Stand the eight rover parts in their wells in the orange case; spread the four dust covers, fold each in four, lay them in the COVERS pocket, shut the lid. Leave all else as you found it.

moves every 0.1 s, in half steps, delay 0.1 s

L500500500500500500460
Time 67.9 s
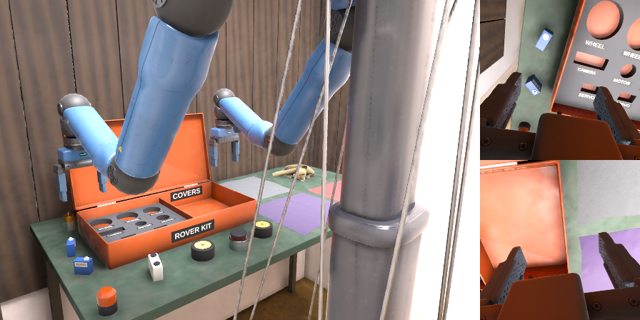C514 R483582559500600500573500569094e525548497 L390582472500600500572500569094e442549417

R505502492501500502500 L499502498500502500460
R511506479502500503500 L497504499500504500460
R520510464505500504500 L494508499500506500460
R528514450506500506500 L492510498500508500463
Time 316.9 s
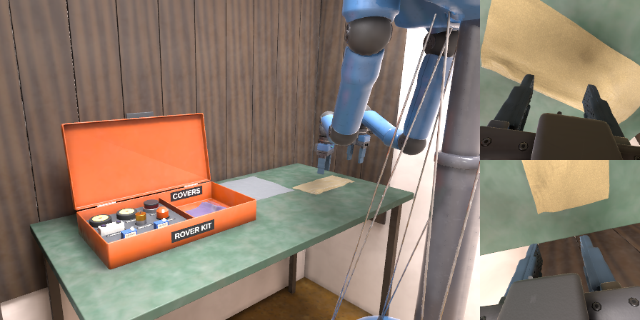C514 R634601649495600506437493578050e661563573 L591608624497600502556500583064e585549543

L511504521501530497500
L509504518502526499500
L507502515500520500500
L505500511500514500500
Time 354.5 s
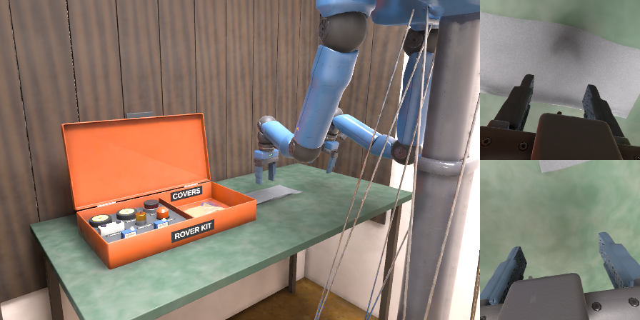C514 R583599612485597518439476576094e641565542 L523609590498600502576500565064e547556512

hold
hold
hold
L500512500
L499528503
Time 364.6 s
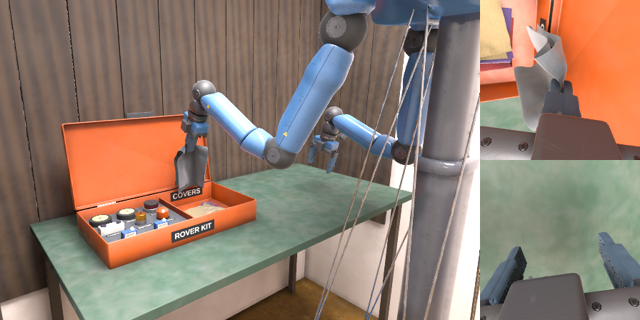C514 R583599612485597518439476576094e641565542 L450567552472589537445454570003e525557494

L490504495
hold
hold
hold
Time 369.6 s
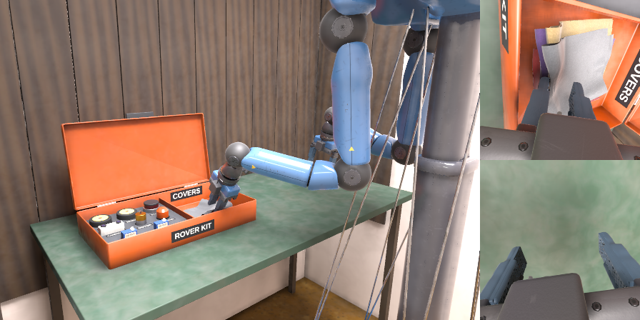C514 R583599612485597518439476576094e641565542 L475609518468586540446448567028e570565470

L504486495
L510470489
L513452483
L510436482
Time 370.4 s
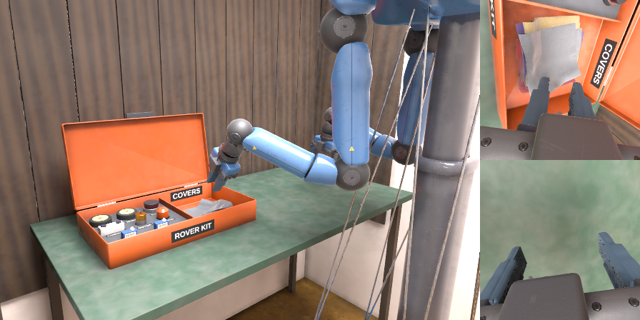C514 R583599612485597518439476576094e641565542 L473586516463581546450441563028e569565471

L449418524513500510500
L445422525510500508500
L441428527508500505500
L436432525505500504500
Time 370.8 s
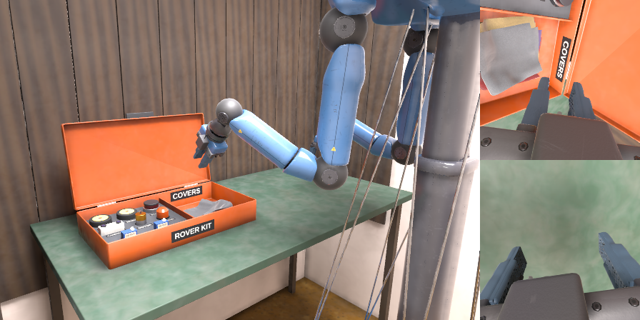C514 R583599612485597518439476576094e641565542 L462568522458574553454432557028e556565474

L434434526504500502500
L434434526504500502500
L436434525505500504500
L436434525505500504500
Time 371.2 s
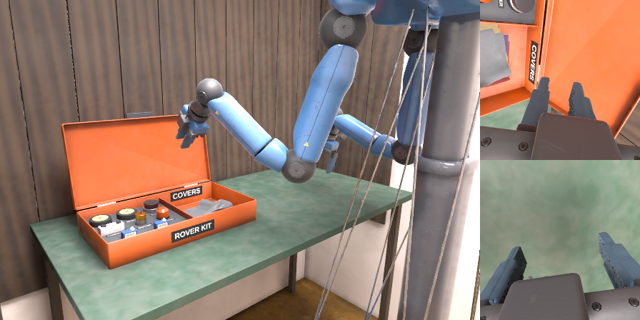C514 R583599612485597518439476576094e641565542 L447554528457571555455430555028e536562479

L436434525502500503500
L434436526502500503500
L433444532504500502500
L433452536
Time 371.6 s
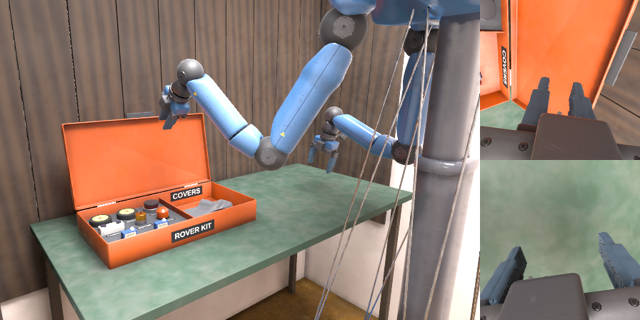C514 R583599612485597518439476576094e641565542 L432540534455569557457427554028e517555485

L440468539500500500500
L448484541497500499500
L458492538496498498500
L467494530496498498500
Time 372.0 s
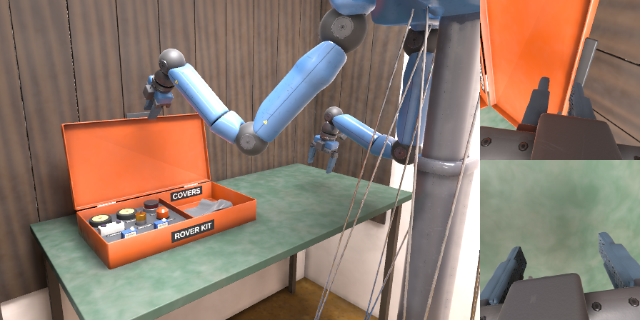C514 R583599612485597518439476576094e641565542 L419534543456570557457428554028e504546490

L476496522
L483498515
L491500505
hold
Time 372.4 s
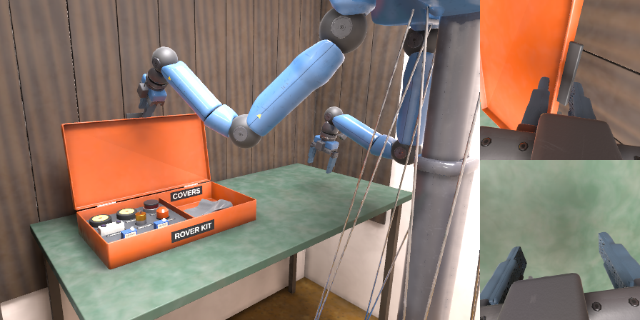C514 R583599612485597518439476576094e641565542 L414533548456571555455429555028e500541494

hold
hold
L502500499500500500530
hold
L500498500
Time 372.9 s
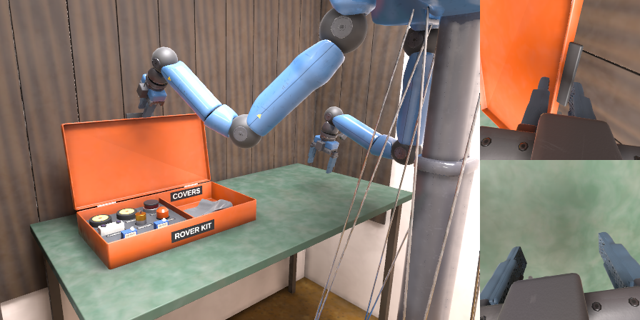C514 R583599612485597518439476576094e641565542 L414533547456571555456429555028e500541494

hold
hold
hold
L498502504
L494506509
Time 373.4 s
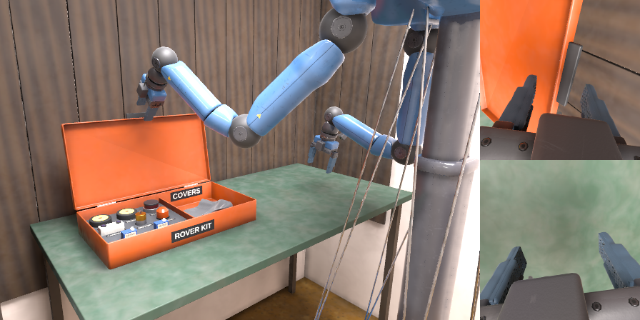C514 R583599612485597518439476576094e641565542 L414533547456571555456429555058e499541494

L490508513498500501500
L489510516
L491512515
L491516512
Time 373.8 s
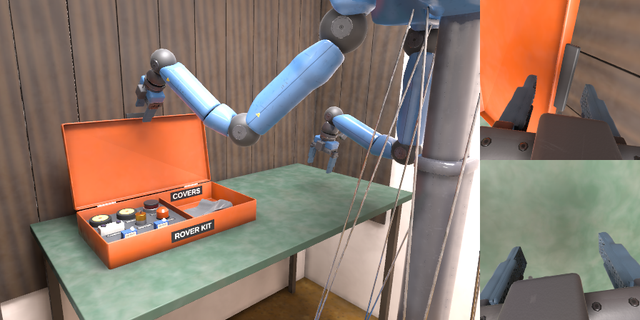C514 R583599612485597518439476576094e641565542 L412535550456571555456430556058e499540495

L490516511
L492516510
L494516509
L494518509
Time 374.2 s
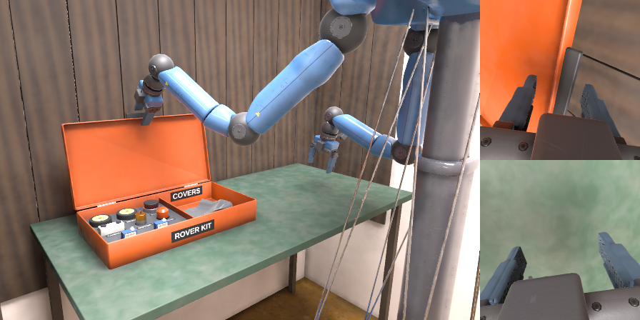C514 R583599612485597518439476576094e641565542 L410539553456571555456430556058e499540496

L494518509
L493516507
L496508505
L499502503
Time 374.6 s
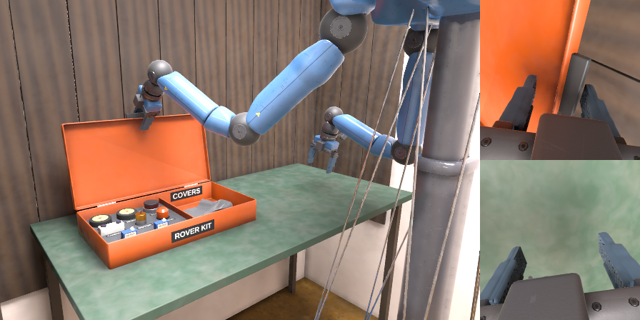C514 R583599612485597518439476576094e641565542 L408543555456571555456430556058e499540497

hold
hold
L510494489500500500486
L519492477
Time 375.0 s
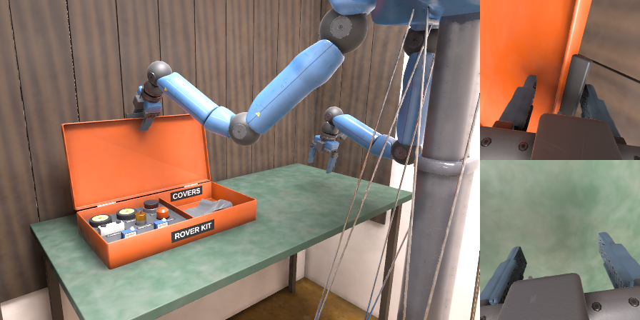C514 R583599612485597518439476576094e641565542 L409543555456571555456430556058e499540497

L525492468
L527490464
L530494461499500498500
L530502461
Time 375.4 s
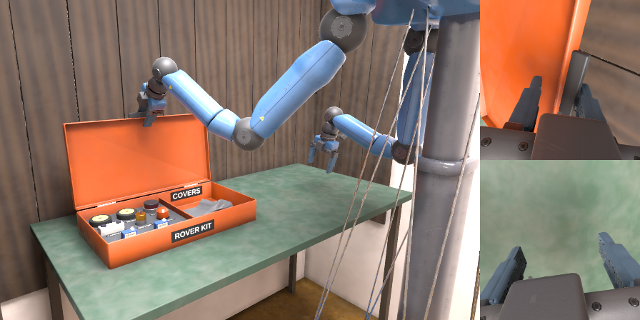C514 R583599612485597518439476576094e641565542 L414540548455570555456429555045e502543494

L528504462498500497500
L528506462
L528506462
L530506461
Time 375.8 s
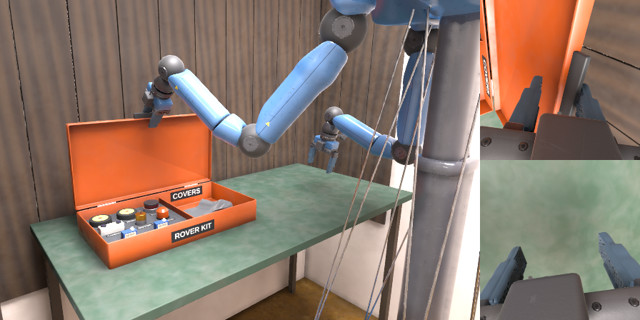C514 R583599612485597518439476576094e641565542 L421539540456571555455430555044e506547490

L529508463
L529508463500500500500
L529510463
L529512463
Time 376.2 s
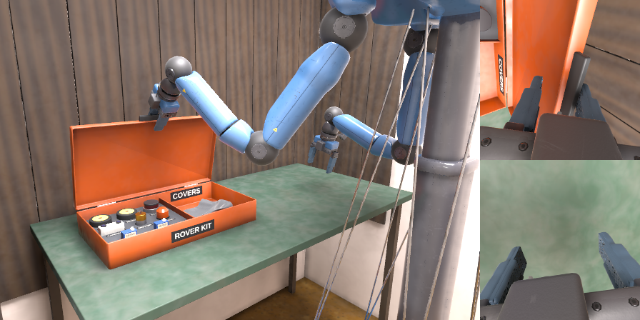C514 R583599612485597518439476576094e641565542 L427541531456571555456429555044e511551485

L527512464501500502500
L527512464502500503500
L527512467504500502500
L523512469
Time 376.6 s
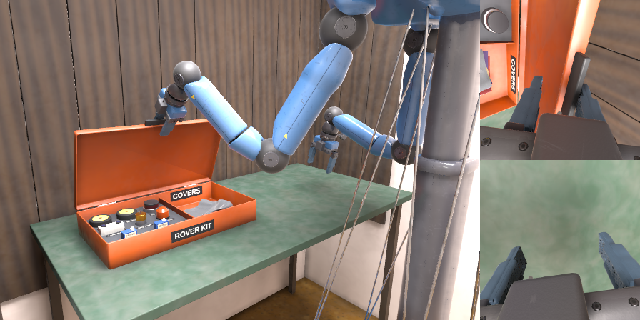C514 R583599612485597518439476576094e641565542 L434543523455569556457428554044e518556481

L519510477501502502500
L512508485501500502500
L506504494
L502500499
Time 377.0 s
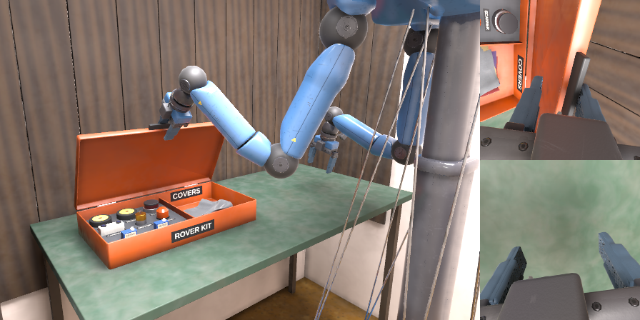C514 R583599612485597518439476576094e641565542 L437545519454568557457427553044e523558478

hold
hold
L497512502500500500494
L496524505
L509526492
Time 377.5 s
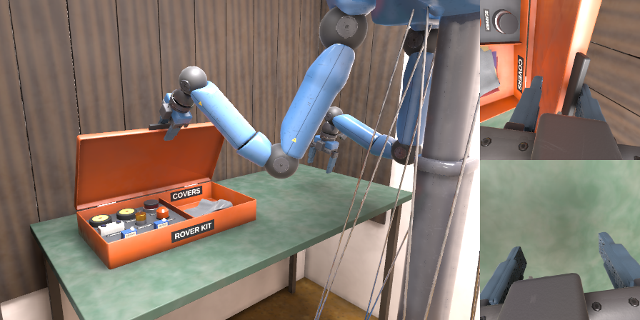C514 R583599612485597518439476576094e641565542 L437546519454568557458427553044e524559478

L520530476502502499500
L523536472
L521536473
L519538474499500498500
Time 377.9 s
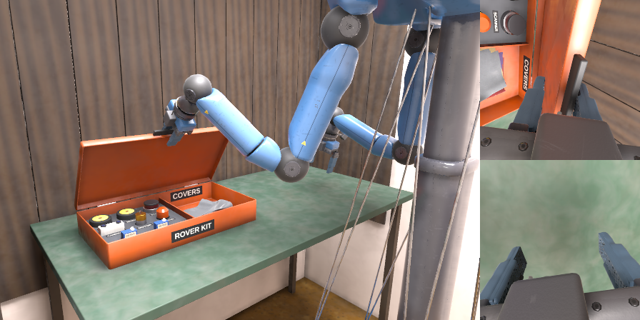C514 R584599611485597519439476576094e641565542 L441550514453566559459425552038e531561475

L523530472
L526526470
L525526468501500502500
L524528471502500503500
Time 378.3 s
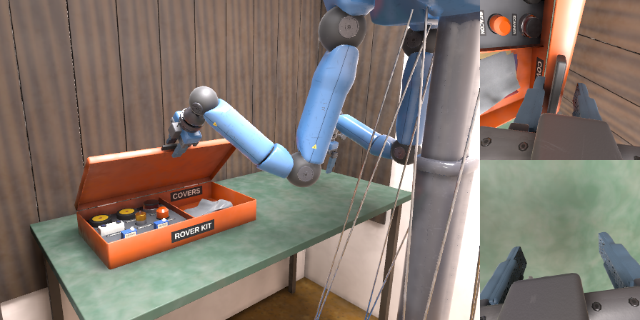C514 R583599612485597518439476576094e641565542 L445558508454567559458425552038e539563474

L521530473
L519532477503500501500
L519536477504500502500
L519536477
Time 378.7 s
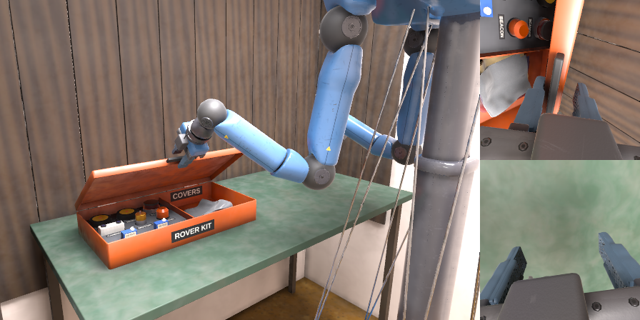C514 R583599612485597518439476576094e641565542 L450565502453565560460424551038e548565473

L519536477501500502500
L518538480504500502500
L516538481
L515538482502500503500
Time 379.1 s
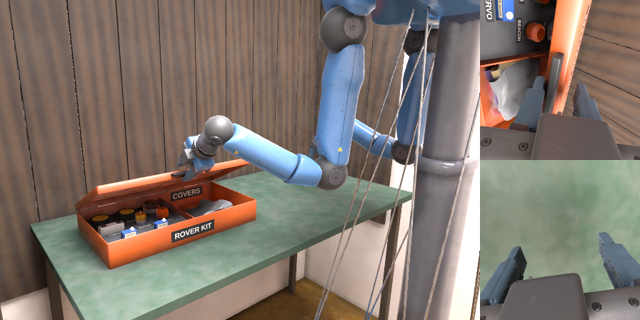C514 R583599612485597518439476576094e641565542 L454573497452562562461422549038e556565473

L513540483502500503500
L512540485504500502500
L512542485504498502500
L510540487504498502500
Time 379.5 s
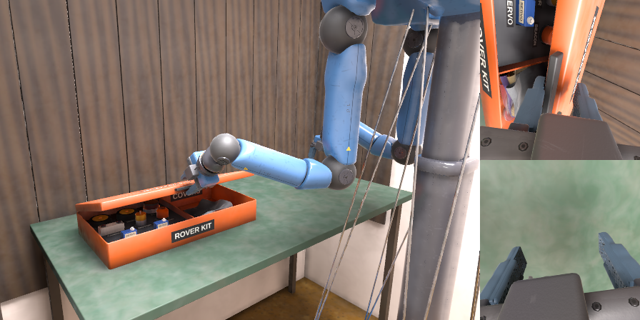C514 R583599612485597518439476576094e641565542 L457582494451560563463420547038e562565474

L508536490502500503500
L506528494
L506520494501500502500
L503510498
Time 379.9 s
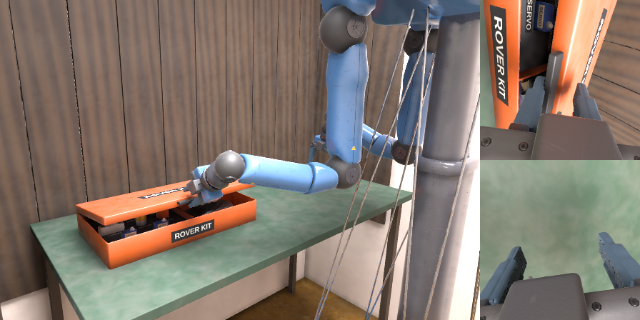C514 R583599612485597518439476576094e641565542 L459591491449558564464418545038e565565476

hold
L500498500
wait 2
L502506499
L503516498503500501500
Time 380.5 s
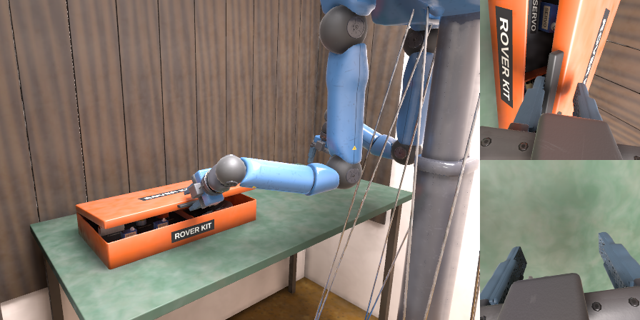C514 R583599612485597518439476576094e641565542 L459592491449557564464418545038e566565476

L503520498504500502500
L503520498
L503520498501500502500
L503520498503500501500
